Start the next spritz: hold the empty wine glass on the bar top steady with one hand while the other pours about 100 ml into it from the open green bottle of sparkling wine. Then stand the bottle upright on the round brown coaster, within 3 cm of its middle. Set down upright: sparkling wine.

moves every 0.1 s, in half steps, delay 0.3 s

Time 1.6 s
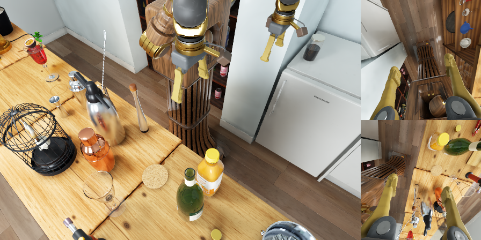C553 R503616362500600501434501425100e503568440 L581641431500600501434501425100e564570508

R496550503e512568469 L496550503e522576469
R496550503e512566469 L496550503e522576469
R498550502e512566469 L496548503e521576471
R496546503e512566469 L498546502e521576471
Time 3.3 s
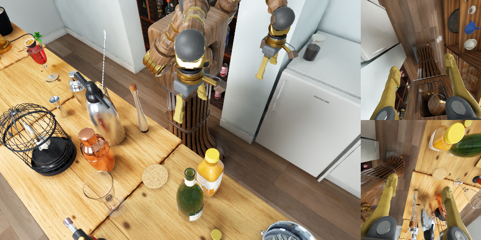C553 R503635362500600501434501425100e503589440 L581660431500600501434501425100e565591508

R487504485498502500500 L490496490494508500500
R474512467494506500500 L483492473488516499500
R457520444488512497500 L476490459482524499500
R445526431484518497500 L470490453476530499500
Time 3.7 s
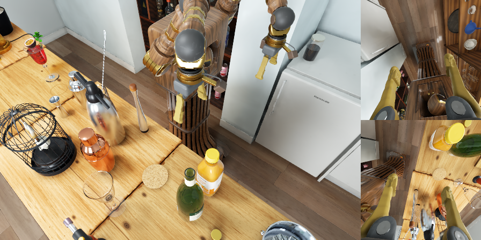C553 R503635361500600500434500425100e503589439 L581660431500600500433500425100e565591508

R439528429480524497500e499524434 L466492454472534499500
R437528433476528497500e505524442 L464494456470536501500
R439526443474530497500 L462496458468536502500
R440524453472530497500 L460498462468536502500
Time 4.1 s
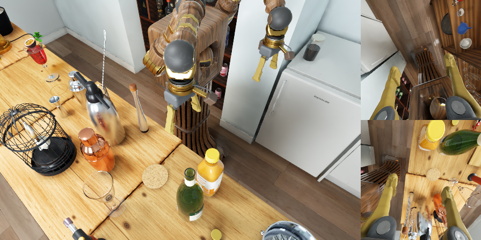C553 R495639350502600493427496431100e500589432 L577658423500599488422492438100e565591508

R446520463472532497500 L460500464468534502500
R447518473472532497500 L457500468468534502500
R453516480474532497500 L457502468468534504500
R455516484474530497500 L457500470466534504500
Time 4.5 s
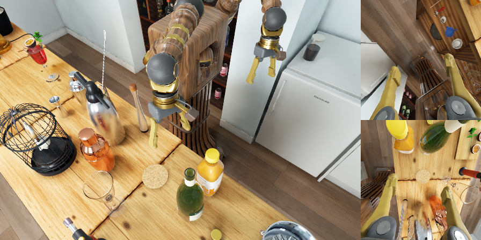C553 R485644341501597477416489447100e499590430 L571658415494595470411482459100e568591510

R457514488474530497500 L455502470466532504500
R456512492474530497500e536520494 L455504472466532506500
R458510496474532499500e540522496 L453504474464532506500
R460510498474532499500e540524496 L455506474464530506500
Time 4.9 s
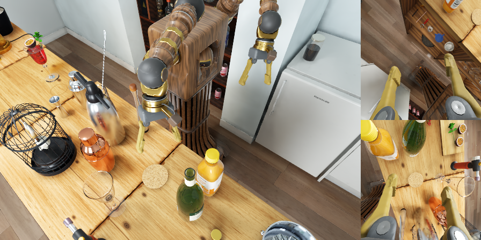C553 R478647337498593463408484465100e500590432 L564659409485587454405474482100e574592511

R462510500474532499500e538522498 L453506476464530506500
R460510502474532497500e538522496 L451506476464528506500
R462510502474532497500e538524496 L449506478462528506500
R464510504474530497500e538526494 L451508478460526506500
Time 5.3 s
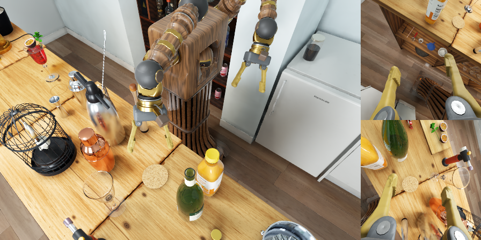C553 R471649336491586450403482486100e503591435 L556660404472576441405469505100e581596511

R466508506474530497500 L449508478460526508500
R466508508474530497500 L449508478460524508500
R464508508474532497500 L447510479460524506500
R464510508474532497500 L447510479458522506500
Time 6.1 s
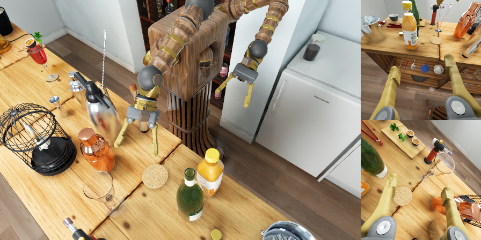C553 R460653337472568433405488528100e509592439 L540664395447540425415476547100e598616503

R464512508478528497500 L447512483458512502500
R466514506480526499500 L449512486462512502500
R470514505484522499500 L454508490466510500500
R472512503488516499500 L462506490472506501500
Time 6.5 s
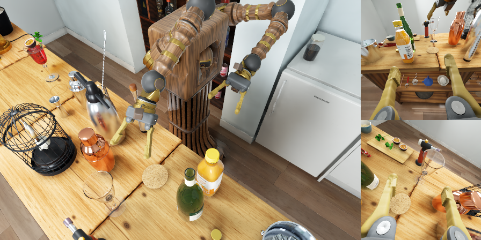C553 R455654338462560430410494544100e509592439 L532666392440522423420487558100e603629497

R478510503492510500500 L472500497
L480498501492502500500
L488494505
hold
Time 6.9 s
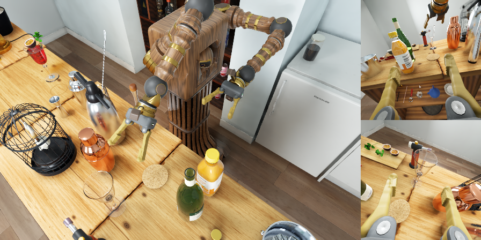C553 R451656338453554430417499555100e507591438 L526669388436507423423499564100e604649491

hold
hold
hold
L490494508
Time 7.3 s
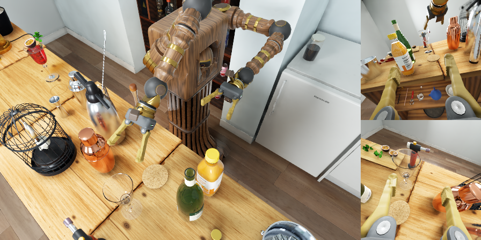C553 R451656338452554430417499556100e506591438 L526669388436506423423500564100e604650491

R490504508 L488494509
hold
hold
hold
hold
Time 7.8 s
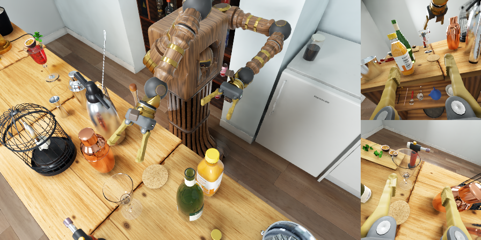C553 R451656338453554430417499556100e506591438 L525669389436506423423500564100e604649491

R500510498498492500500
R512512491498484500500e431470485
R519514481498474500500e383458478
R519518471498468500500e384476462
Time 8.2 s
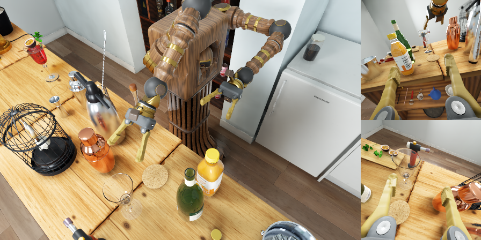C553 R451656338453554430417499556100e505591438 L525669389436506423423500564100e604649491

R514528451498470500500e409498434
R501538434496478498500e444520407
R485544427e473534393
R477546429e489542393
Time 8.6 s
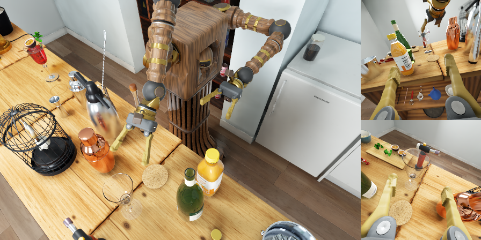C553 R455660333465553423409500541100e477582436 L525669389436506423423500564100e604649491

R473544435500498500500e501546400
R473538443
R476534449
R478528457
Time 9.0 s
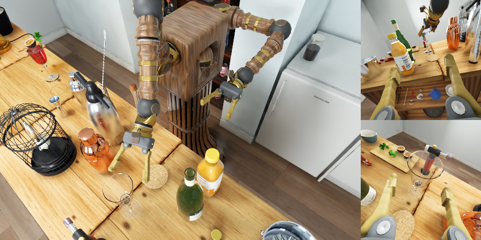C553 R453667321470553421407501536100e469585425 L525669389436506423423500564100e604649491

R482524465
R483516475
R487510485
hold
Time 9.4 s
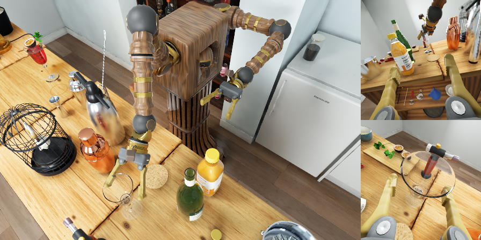C553 R450674311470553421407500536100e464591412 L525669389436506423423500564100e604649491

hold
R496498504498500500463
hold
hold
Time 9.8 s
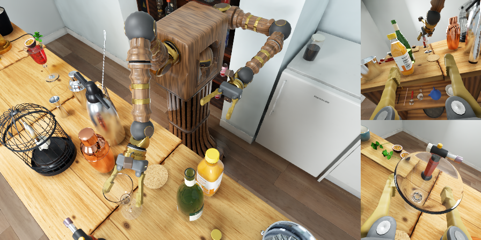C553 R449675309470553421407500536100e463593410 L525669389436506423423500564100e604649491

hold
hold
hold
R494498506500500500494
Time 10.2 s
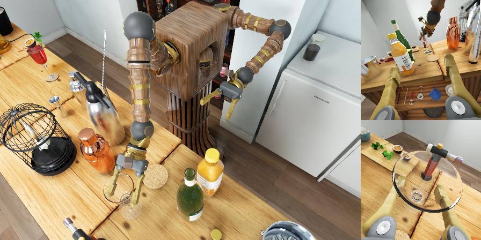C553 R449675309470552420407501536067e463593410 L525669389436506423423500564100e604649491

hold
hold
hold
R496498504
hold
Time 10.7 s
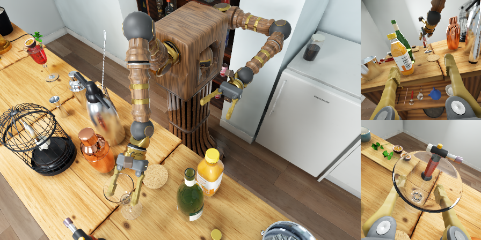C553 R449675309470552420406501535066e462593410 L525669389436506423423500564100e604649491

hold
R500486508502498500500
R503474512500492500500
R513464523500484500500
R523464531498474500500
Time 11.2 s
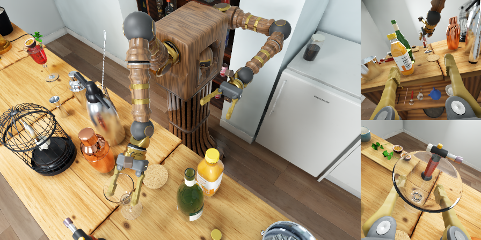C553 R449675309470552420406501535066e463593410 L525669389436506423423500564100e604649491

R530466535498464500500e481486527
R534466536498460500500e499486526
R532470534498460500500e531486520
R529470531498464500500e547486514
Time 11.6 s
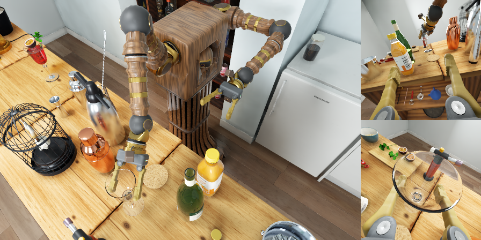C553 R452670312479552417403501525066e456589417 L525669389436506423423500564100e604649491

R527460529496466498500e549486514
R525458531496466496500e551488512
R526462535498464496500e550492510
R530464537498460496500e546494508
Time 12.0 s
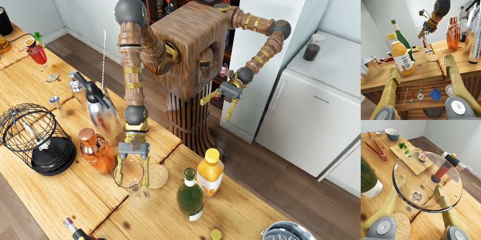C553 R458668317498553415400499502066e458586423 L525669388436506423423500564100e604649491

R534468542500456498500e540496506
R536470546500454498500e536498502
R538472550500454500500e532500500
R538474552500452500500e530500497
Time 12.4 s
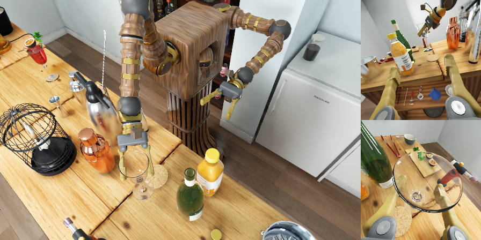C553 R463663323517552416402500480066e462584428 L525669389436506423423500564100e604649491

R540474552498452500500e528502493
R539476554500452498500e526502491
R541476556500454498500e531504489
R543480558500454500500e543506484
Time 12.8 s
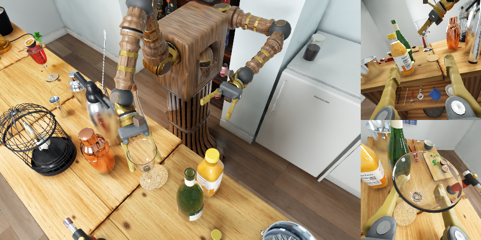C553 R470659331539553424411500454066e464582432 L525669389436506423423500564100e604649491

R547482560498452500500e559508477
R553492563500452502500e574514465
R557496561500452502500e582518462
R563506559500452500500e586524456
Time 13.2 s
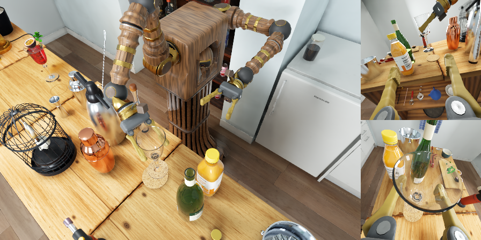C553 R478655341558552437427501432066e468582434 L525669389436506423423500564100e604649491

R569516557500452500500e590532450
R576534552500454500500e599544439
R580550546500454500500e591548436
R574562540500458500500e569546435
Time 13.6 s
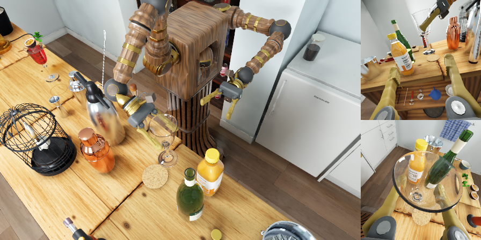C553 R488655351573552456448500414066e479584430 L525669389436506423423500564100e604649491

R564566535498462500500
R549562530498468500500
R537554530500474500500
R523542523500482500500
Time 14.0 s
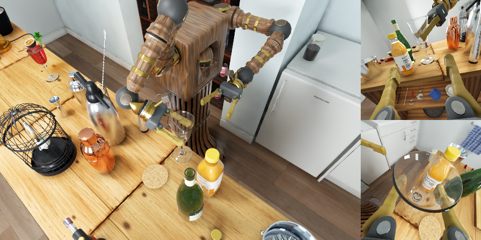C553 R502663358582552477472500404066e489589422 L525669389436506423423500564100e604649491

R509534514
R500522508
R496510504
hold
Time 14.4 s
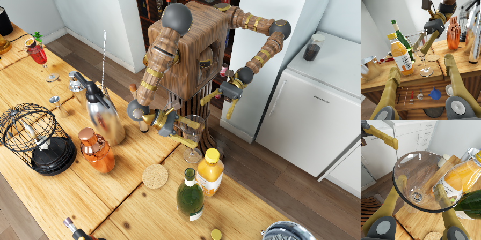C553 R509673363585551489487500401066e490593417 L525669389436506423423500564100e604649491

hold
hold
hold
hold
R494496502
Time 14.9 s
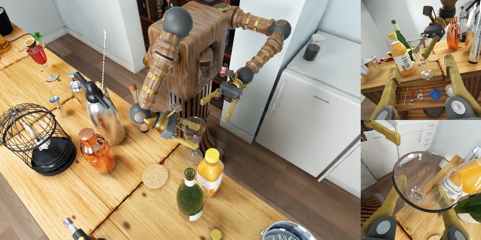C553 R509675363585552489487500401066e490593416 L525669389436506423423500564100e604649491

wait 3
R496500502
R498502502500498500533
hold
hold
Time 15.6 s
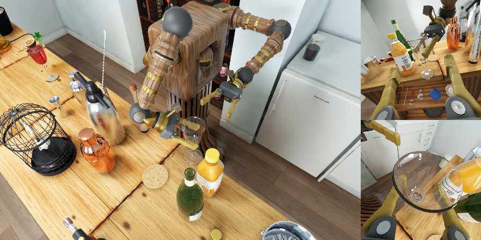C553 R509675363585552489487500401066e490593415 L525669389436506423423500564100e604649491

R496500504500500502500
R492498504
R476488505
R458474506
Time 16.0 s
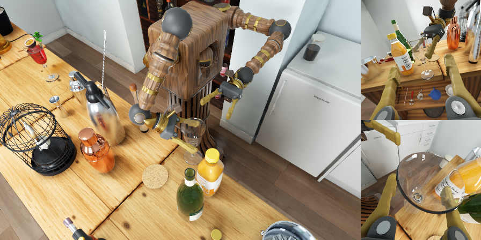C553 R509675363585552490488500401100e490593415 L525669389436506423423500564100e604649491

R434456509
R418444506500498502500
R411446486501492512500
R414458460501484520500
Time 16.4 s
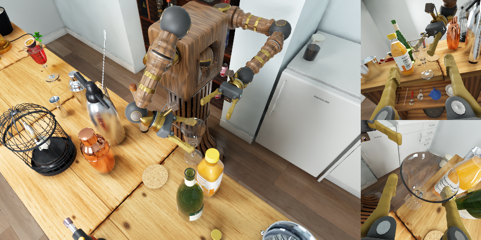C553 R503672364585552490488500401100e487592416 L525669389436506423423500564100e604649491

R423478430501482522500
R434494411501486520500
R451498396502502510500
R463494384500516504500
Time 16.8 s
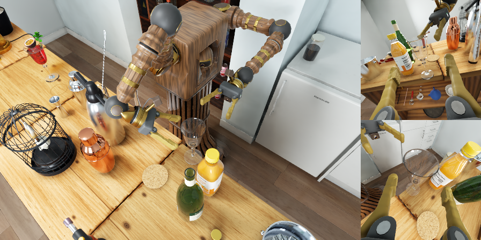C553 R489664358580559496495500400100e481592414 L525669389436506423423500564100e604649491

R474492377500526508500
R480492375499526516500
R482496383501518516500
R483500397
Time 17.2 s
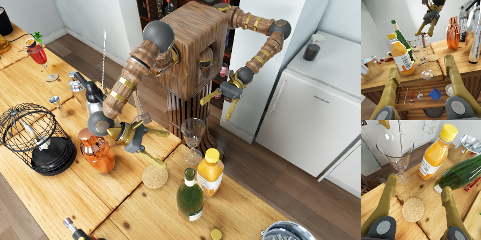C553 R482663338576564493491501400100e476599403 L525669389436506423423500564100e604649491

R484502415498502500500
R487502433496500492500
R492500460
hold
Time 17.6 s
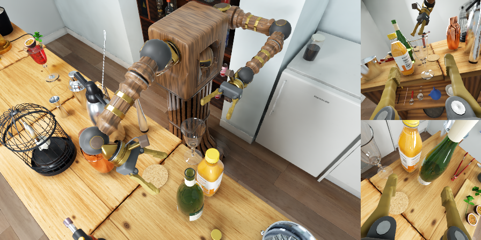C553 R479663319571570489484501401100e472609393 L525669389436506423423500564100e604649491

R498498498498500496500
R500498504498500498500
hold
hold
